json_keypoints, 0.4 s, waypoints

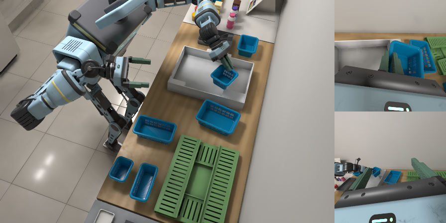R 433 -256 396, 88 47 -7, 47 -88 2, 110. L 657 152 162, 75 -23 -62, -21 -97 10, 10. Base. Camera 863 -904 1258, -26 51 -82, 88 48 2
{"right": {"points": [326.9, -311.9, 404.8, 402.4, -198.7, 395.3, 463.2, -313.6, 397.7]}, "left": {"points": [566.9, 179.7, 236.2, 654.2, 138.1, 163.6, 660.4, 166.9, 160.5]}, "base": [0.0, 0.0, 0.000]}

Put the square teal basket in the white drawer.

{"right": {"points": [327.0, -311.8, 404.9, 402.5, -198.6, 395.3, 463.3, -313.5, 397.7]}, "left": {"points": [594.0, 201.5, 231.2, 690.2, 189.3, 159.2, 687.7, 216.5, 156.4]}}
